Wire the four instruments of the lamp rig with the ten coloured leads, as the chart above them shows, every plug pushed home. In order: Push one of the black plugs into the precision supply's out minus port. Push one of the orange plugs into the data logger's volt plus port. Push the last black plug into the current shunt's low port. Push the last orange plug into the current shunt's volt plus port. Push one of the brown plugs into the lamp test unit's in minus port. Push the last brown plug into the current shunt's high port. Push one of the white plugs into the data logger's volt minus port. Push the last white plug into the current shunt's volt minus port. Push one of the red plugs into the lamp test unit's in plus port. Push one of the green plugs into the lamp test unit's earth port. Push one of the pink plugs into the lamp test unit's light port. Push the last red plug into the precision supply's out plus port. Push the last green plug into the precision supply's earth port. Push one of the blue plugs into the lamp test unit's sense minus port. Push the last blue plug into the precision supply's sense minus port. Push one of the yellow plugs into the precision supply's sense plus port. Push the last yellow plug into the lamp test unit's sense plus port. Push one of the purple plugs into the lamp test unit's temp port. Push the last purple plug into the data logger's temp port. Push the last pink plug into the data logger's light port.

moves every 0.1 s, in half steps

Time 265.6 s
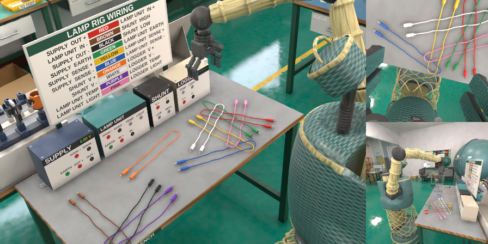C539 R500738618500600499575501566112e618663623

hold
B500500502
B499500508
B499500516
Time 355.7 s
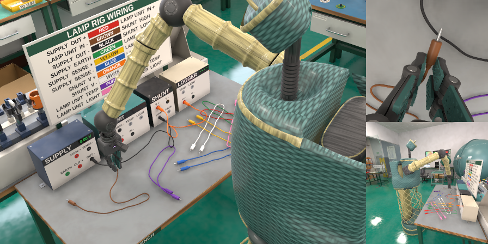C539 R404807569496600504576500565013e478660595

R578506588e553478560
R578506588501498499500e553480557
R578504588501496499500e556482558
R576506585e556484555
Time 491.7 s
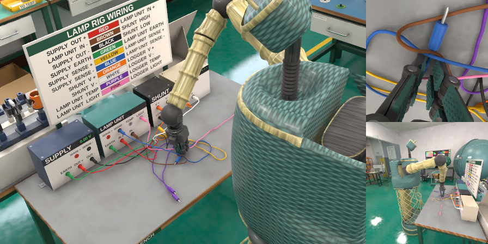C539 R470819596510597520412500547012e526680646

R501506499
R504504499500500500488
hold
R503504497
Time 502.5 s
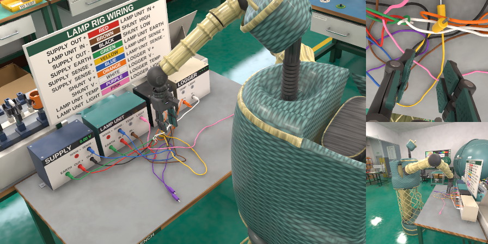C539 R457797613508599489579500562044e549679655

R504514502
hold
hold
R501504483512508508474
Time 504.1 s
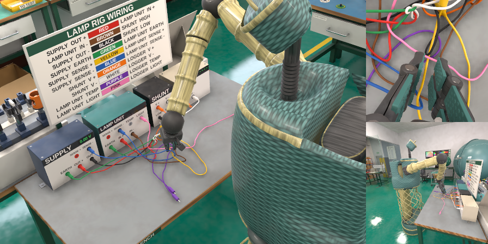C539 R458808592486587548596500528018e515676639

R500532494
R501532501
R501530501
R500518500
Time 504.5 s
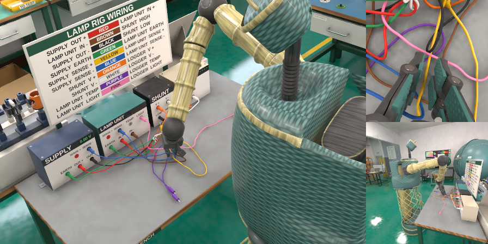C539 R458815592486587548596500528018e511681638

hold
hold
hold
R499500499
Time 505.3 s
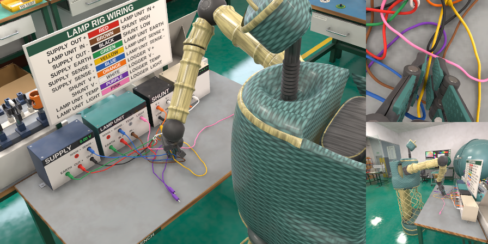C539 R458816592486587548596500528012e511683638

hold
R501498499500500500488
hold
hold
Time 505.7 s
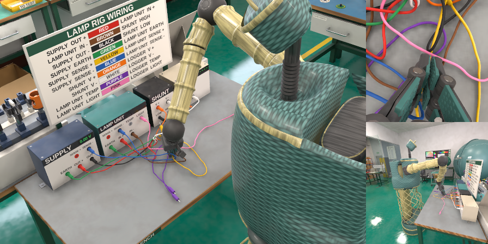C539 R458816592486587548596500528003e511683638

hold
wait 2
R501478504487498495500
R504454507472494490500e579462539
R507442510462494489500
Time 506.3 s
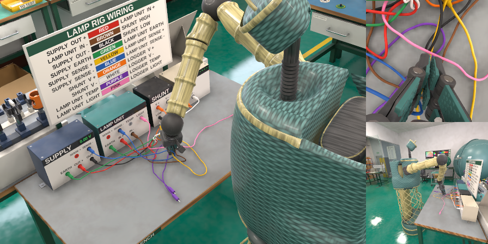C539 R459811593489591539596499530003e518679642

R508444509464494490500
R508446503472492490500
R512446495479490492500
R514446492483490494500e555476512
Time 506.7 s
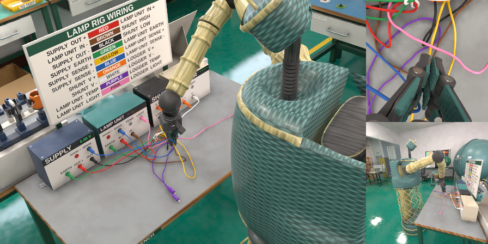C539 R461800593493598518593500536003e535670647

R516448494485490492500e552482512
R516448494485490492500e551482511
R517448492485490492500e549482509
R516448491485490492500e545484508
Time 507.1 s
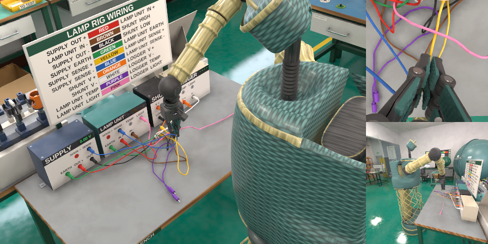C539 R464788592497600507591500543003e546666650

R516452491486490494500e542490507
R510470496490494495500
hold
R500498497
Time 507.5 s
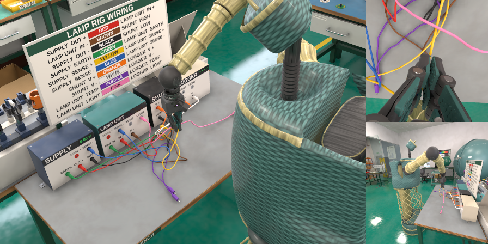C539 R467782591500600500588500547003e552665651

hold
hold
hold
hold
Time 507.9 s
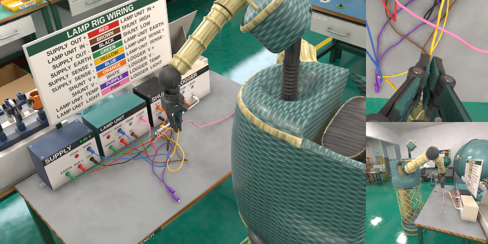C539 R467782591500600500588500547003e552665651

hold
hold
hold
R499478487500490500500
R498456474500480500500
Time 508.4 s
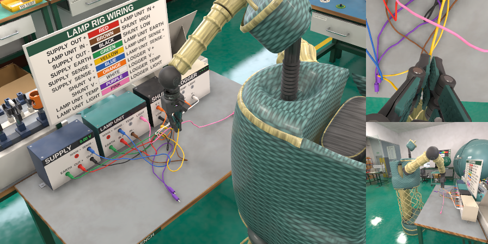C539 R467780590500600500587500549003e552664650

R497444467500476500500e500472489
R499446466500476500500e499478490
R499446466499476499500e499478490
R499448466499478499500e499478490
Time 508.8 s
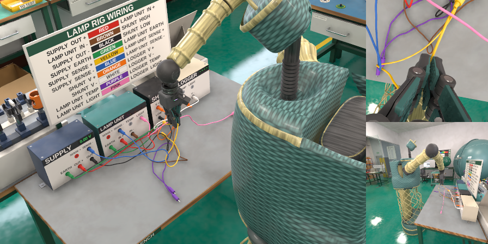C539 R466769584500600500577500564003e552658648

R499466479
R499490493499496499500
hold
R499500501500500500500
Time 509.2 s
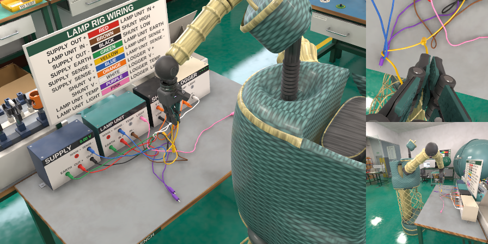C539 R466765581500600500573500568003e552657647

hold
R500498497
hold
hold
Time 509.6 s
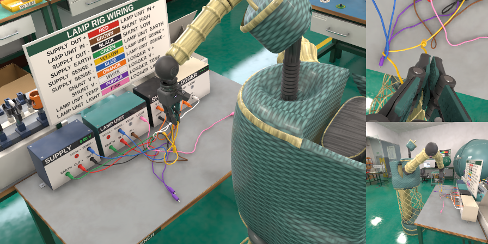C539 R466765581500600500573500568003e552656647

hold
hold
hold
hold
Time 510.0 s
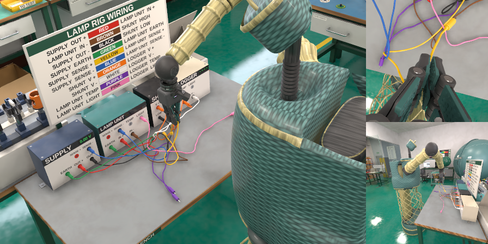C539 R466765581500600500573500568003e552656647

hold
hold
hold
hold
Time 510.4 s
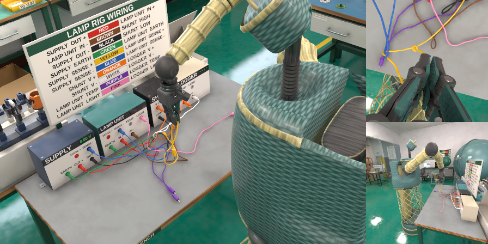C539 R466765581500600500573500568003e552656647

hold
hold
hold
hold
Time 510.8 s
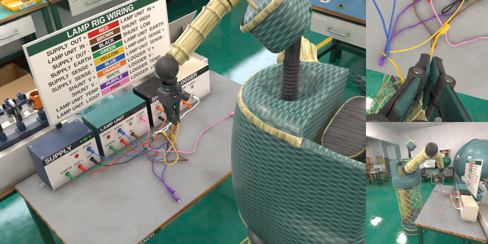C539 R466765581500600500573500568003e552656647

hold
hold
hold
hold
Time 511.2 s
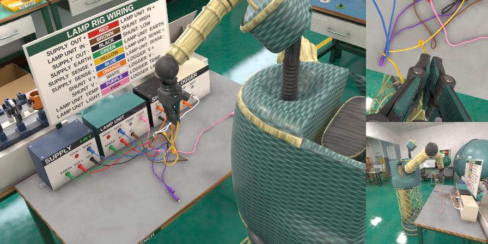C539 R466765581500600500573500568003e552656647

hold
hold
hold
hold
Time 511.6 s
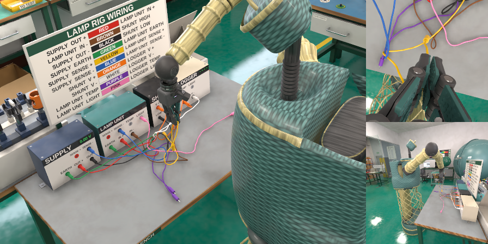C539 R466765581500600500573500568003e552656647

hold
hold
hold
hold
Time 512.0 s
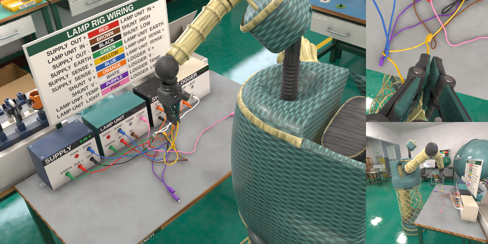C539 R466765581500600500573500568003e552656647

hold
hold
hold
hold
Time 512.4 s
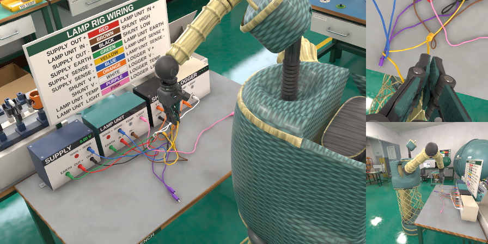C539 R466765581500600500573500568003e552656647

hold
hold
R475478496500490500500
R448458491500480500500
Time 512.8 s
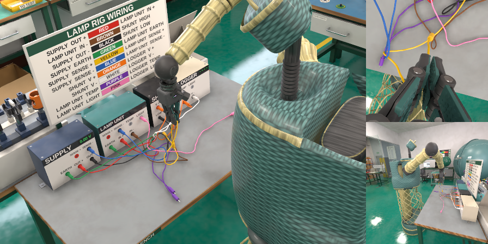C539 R464763581500600500571500570003e551656647

R433458480501476499500e453486481
R430470472500474500500e441494478
R431478469500474500500e437498476
R431478469500474500500e437500476
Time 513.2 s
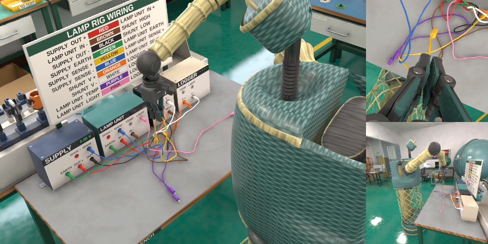C539 R449756576501600500557499582003e539654642

R429478467499474501500e439500475
R426478467500474503500e439500472
R428492463501474501500e435506470
R428506457500474500500e426514467
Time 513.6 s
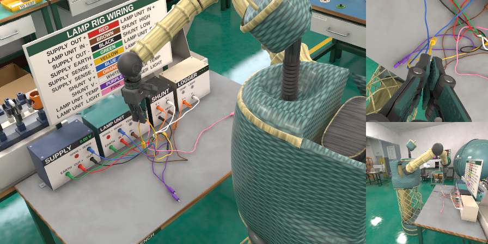C539 R434752569501600500540500592003e524654635

R425510454499472501500e426518464
R427512456499472501500e429522465
R427512456501474501500e431524463
R427512456501474501500e431524460
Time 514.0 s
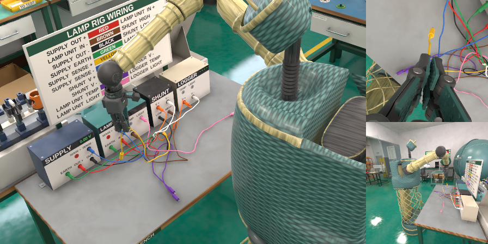C539 R418754560501600500520500598003e508659627

R427512456500474503500e434524458
R428514457500474503500e438526459
R439528464500482503500e444530462
R450542470501488501500e450532467
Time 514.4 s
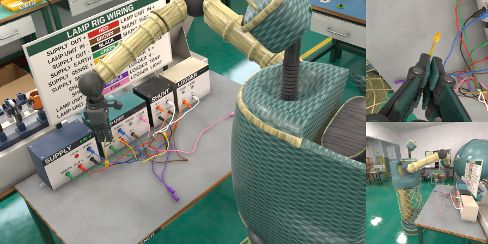C539 R403758551501600500503500600003e494665618

R456550473501492501500e454538471
R456552473499492501500
R456552473499492501500
R461548476501494501500
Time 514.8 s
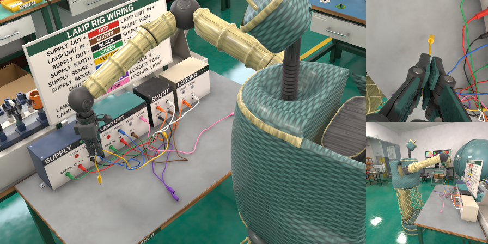C539 R393769545501600499496501600003e484673611

R481544485501496501500
R499538496e492524500
R507534502e498522507
R510534502e500516506
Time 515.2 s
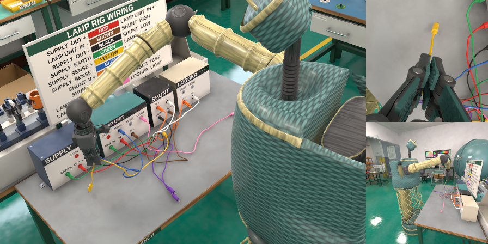C539 R391778543500600500494500600003e481678609

R517532501e502514509
R527532500
R534534501
R535534503
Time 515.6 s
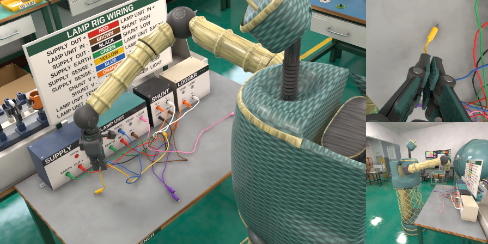C539 R396785543500600500494500600003e482680611

R540536502
R542538502e512512519
R545538502e513514520
R547540503e512514519
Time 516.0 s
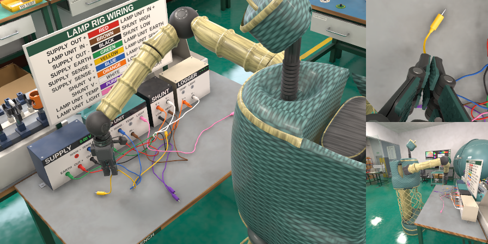C539 R405794544500600500495500600003e484682615

R547540503
R544540500
R541540500
R540540502e508516512
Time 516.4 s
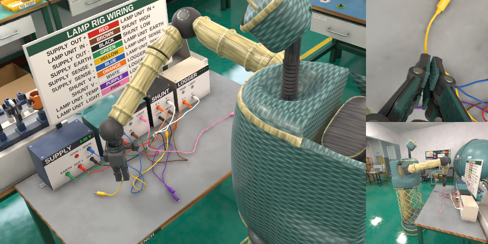C539 R414803544500600500494500600003e486684618

R538542503e509522516
R540544502
R538542500
R538542500
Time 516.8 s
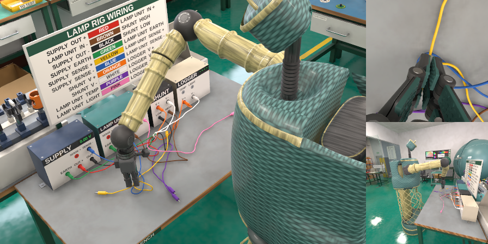C539 R423812545500600500495500600003e488688620

R528542501e504526510
R518540502500500500521e500528506
R508526500
R501508499
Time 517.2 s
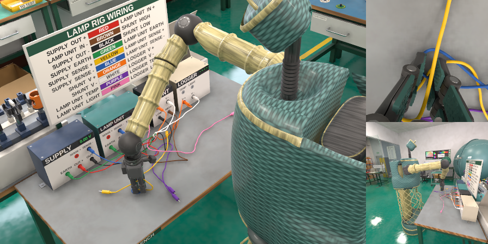C539 R427820545500600500495500600022e487693621

R500502500
hold
hold
R500482500
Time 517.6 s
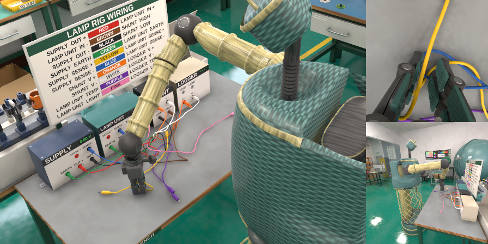C539 R427820545500600500495500600023e487693621

R500460500
R499440501e517466509
R500434500
R494438500
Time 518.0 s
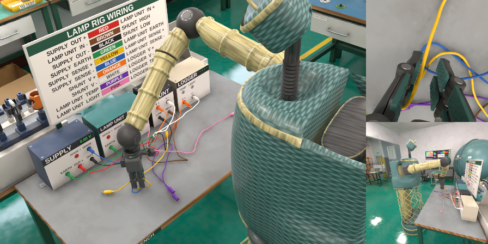C539 R427809545500600500495500600024e490685623

R485450498500502497500
R458474498500508494500e485498484
R428496498499512490506e466526472
R408516498499516487500e451542458
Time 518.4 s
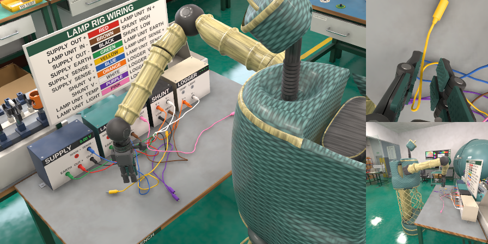C539 R419802545504600500500500600025e488684619

R401526496500518489500e444554451
R415530494500516492500
R436528496500512494500
R462526500500506497500
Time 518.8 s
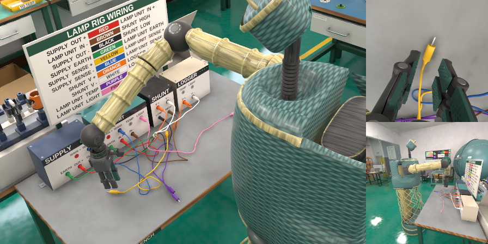C539 R401808544512599498511500599030e477694610

R483524499
R496514501
hold
hold
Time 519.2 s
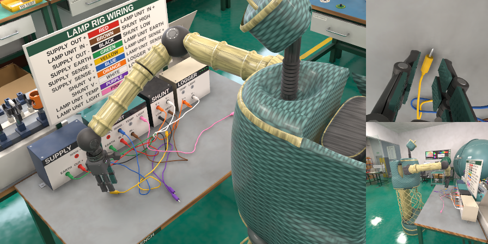C539 R398811544512599498512500599030e476697608

hold
R514500498500502500500
R531502496e511496515
R540502496500504500500e515496519
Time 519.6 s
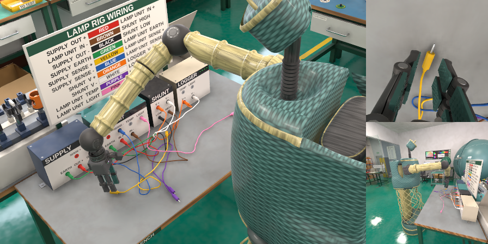C539 R401811544512599498513500599030e477696609

R536504497
R521514499500502500500
R510524499
R504532499
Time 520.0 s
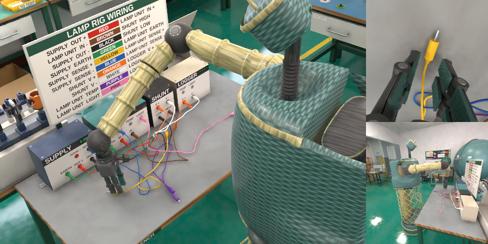C539 R407814543512599498515500599030e478696611

R504530499
R504522499
R501512499e500510500
Re501508501
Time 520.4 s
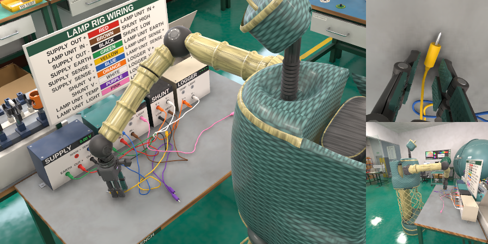C539 R407819543512599498515500599030e477699610

R500502500500500500470
hold
hold
hold
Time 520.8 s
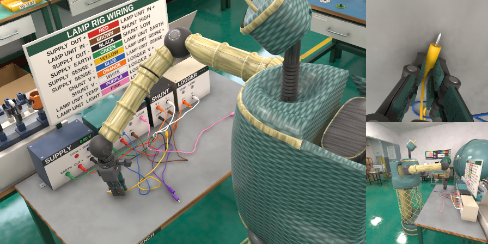C539 R407820543512599498515500599013e478699611

hold
hold
R500480500
R497458500
R492436500500508500500e510460505
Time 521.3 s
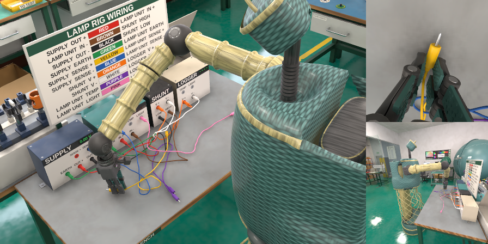C539 R407815543512599498515500599013e478696611

R484424501500518500500e511460506
R469420507500534500500e510458502
R453424514500546500500e504464496
R442442523500554500500e499478493
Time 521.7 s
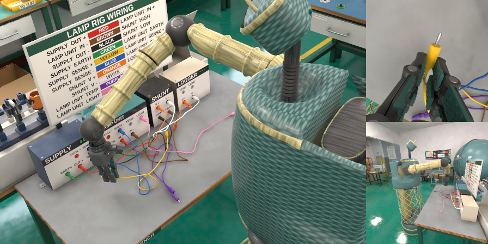C539 R401799545511599496537500593013e480688611

R433458534500556500500e493490490
R429482541500552500500e489508488
R427500545501546501500e482520484
R437512544501528501500e485526487
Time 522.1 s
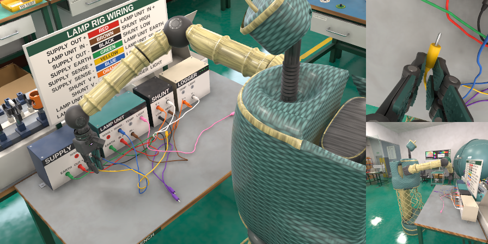C539 R386794553509599492569500572013e478689608

R452516542501512501500
R469514531
R482510519
R491504508
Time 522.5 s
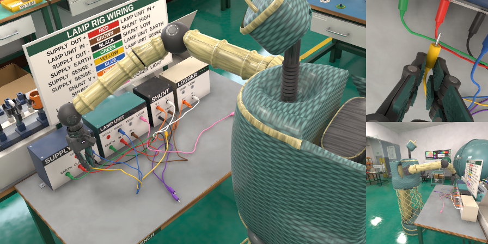C539 R378797560509599491573500568013e476693606

R497502503
hold
hold
R491500511500502500500
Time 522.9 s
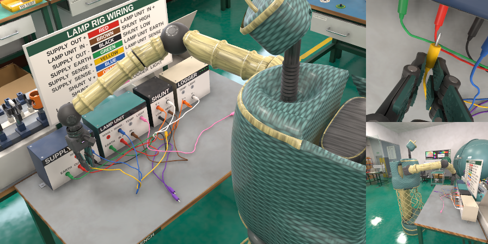C539 R378797561508599492573500568013e475693606

R479500519
R478500520
R482500519e496516498
R485500516
